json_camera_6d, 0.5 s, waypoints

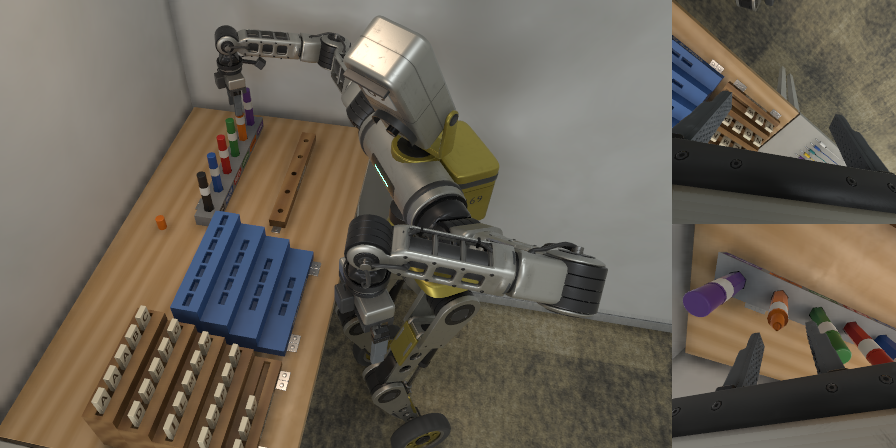R -292 -343 1649, -2 67 74, 42 68 -61, 48. L 44 165 925, 0 67 74, 34 70 -63, 110. Base. Camera 1159, 0 -67 -74
{"right": {"position": [-0.292, -0.343, 1.649], "rotation": [0.909, -0.294, 0.294, 0.415, 0.678, -0.607], "gripper": 0.048}, "left": {"position": [0.044, 0.165, 0.925], "rotation": [0.942, -0.248, 0.225, 0.335, 0.700, -0.630], "gripper": 0.110}, "base": [0.000, 0.000, 0.000]}

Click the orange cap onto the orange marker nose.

{"right": {"position": [-0.349, -0.283, 1.561], "rotation": [0.775, -0.373, 0.509, 0.624, 0.579, -0.525], "gripper": 0.048}, "left": {"position": [0.044, 0.165, 0.925], "rotation": [0.942, -0.248, 0.225, 0.335, 0.700, -0.630], "gripper": 0.110}, "base": [-0.001, 0.000, 0.000]}
